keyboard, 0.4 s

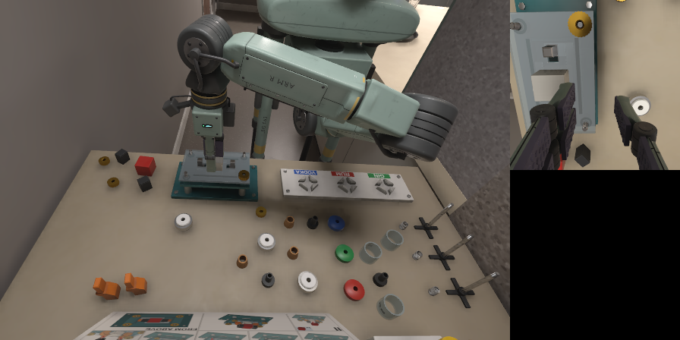R -58 412 416, 1 100 1, 0 1 -100, 37. Base. Camera 571, 7 73 68, 100 -9 0

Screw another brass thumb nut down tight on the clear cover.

> a105 f21 w11 q24
